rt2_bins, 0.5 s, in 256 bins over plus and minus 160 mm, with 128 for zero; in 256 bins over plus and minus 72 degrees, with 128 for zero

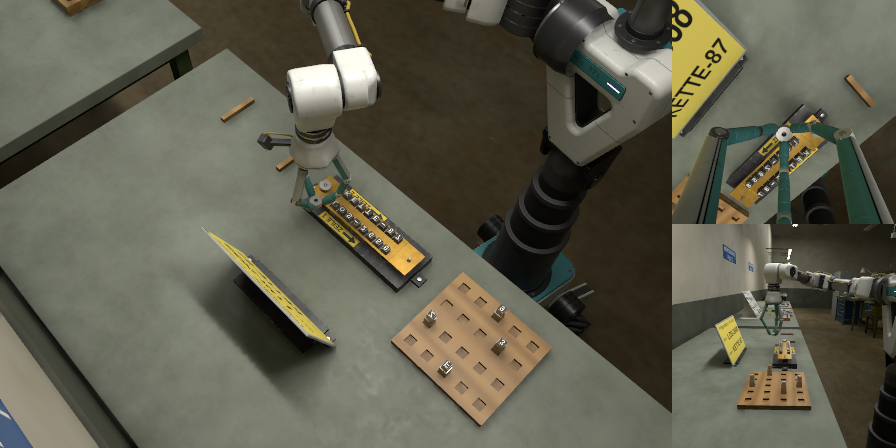R 540 -182 97, 0 -1 -100, -92 -40 0, 21, tips 0 -17 199, 15 8 199, -15 9 199. Base. Camera 878 383 1090, -29 -43 -85, -83 56 0

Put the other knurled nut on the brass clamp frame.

0 87 213 128 128 128 186 246 128 128 128 128 128 128 129 128 127 128 128 128
